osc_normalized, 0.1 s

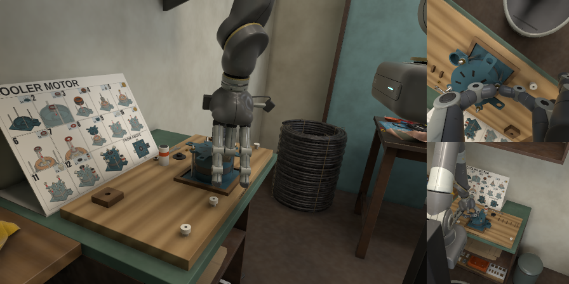R 472 11 118, 12 -15 -98, -42 89 -19, 3, tips 0 -15 158, 30 117 163, 0 11 160, -30 117 163. Camera 305 635 379, 28 -90 -34, -95 -32 6

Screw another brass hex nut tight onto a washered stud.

[0.000, 0.000, 0.000, 0.043, -0.043, -0.343, 1.00, 0.000, 0.000, 0.000, 0.000, -0.013, 0.010, 0.000, 0.000, 0.000, 0.000, -0.015, 0.013]
